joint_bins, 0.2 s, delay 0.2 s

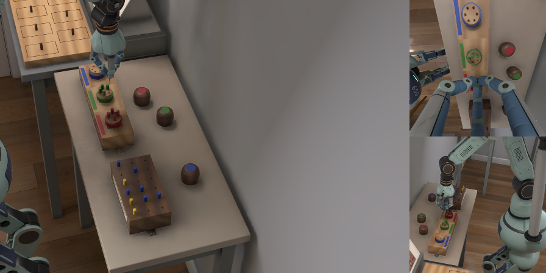R joints -18 13 116 -4 44 54, 382 127 175, 0 -1 -100, 84 -54 0, 4, tips 0 -10 146, 9 4 147, -9 5 146. Torso joints 271. Base. Camera 84 -1274 1427, 28 63 -72, 94 -33 7

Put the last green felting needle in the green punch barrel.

128 128 128 128 128 128 0 128 128 128 128 128 128 128 128 128 128 128 128 128
